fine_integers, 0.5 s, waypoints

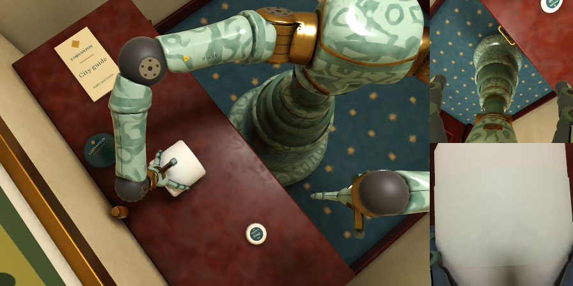R 316 -356 67, -35 35 -87, 71 71 0, 83, tips 0 -54 94, 0 57 93. L 358 -12 266, 0 0 -100, 0 -100 0, 83, tips 0 50 96, 0 -49 97. Camera 426 -250 957, -21 -1 -98, -12 99 1
31568,-35617,6690,-10172,-24422,-2658,8320,0,-5374,9426,0,5654,9283,35796,-1154,26619,-31398,-3,20,8320,0,4966,9636,0,-4932,9672

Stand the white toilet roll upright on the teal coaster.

31567,-35617,7090,-10172,-24420,-2664,7680,0,-3463,9942,0,2800,9992,35793,-1140,26585,-31405,-3,3,8320,0,4966,9636,0,-4932,9672
